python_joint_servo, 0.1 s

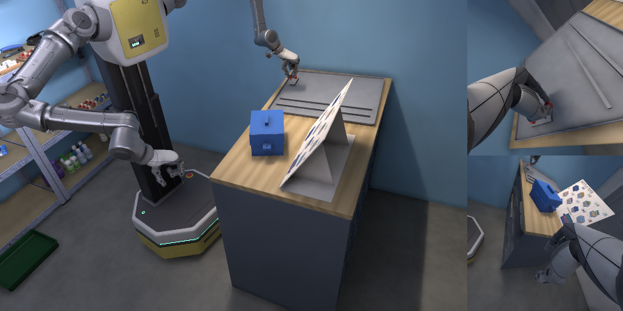R joints 35 72 -55 108 94 -44 -40, 550 -325 957, 0 0 -100, 34 94 0, 31, tips 13 18 134, 16 83 135, 7 47 80, -11 44 71. L joints 55 91 -122 106 -5 -38 132, 441 605 910, -7 12 -99, -88 -48 0, 0, tips 17 -39 134, 18 -63 135, 7 -47 71, -11 -45 63. Torso joints 885. Base. Camera 1301 -788 1700, -55 56 -62, 77 63 -11
right.servo_j([0.609, 1.249, -0.952, 1.888, 1.646, -0.762, -0.691])
right.gripper.move(0.031)
right.move_thumb(0.013, 0.018, 0.134)
right.move_index(0.016, 0.083, 0.135)
right.move_middle(0.007, 0.047, 0.080)
right.move_ring(-0.011, 0.044, 0.071)
left.servo_j([0.964, 1.591, -2.131, 1.844, -0.092, -0.661, 2.301])
left.gripper.move(0.000)
left.move_thumb(0.017, -0.039, 0.134)
left.move_index(0.018, -0.063, 0.135)
left.move_middle(0.007, -0.047, 0.071)
left.move_ring(-0.011, -0.045, 0.063)
torso.move(0.885)
base.move(0.000, 0.000, 0.000)

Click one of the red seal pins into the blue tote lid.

right.servo_j([0.607, 1.247, -0.953, 1.886, 1.644, -0.760, -0.693])
left.servo_j([1.042, 1.541, -2.152, 1.949, 0.009, -0.789, 2.237])
left.move_thumb(0.018, -0.058, 0.126)
left.move_index(0.021, -0.043, 0.126)
left.move_middle(0.007, -0.047, 0.068)
left.move_ring(-0.011, -0.045, 0.060)
torso.move(0.886)
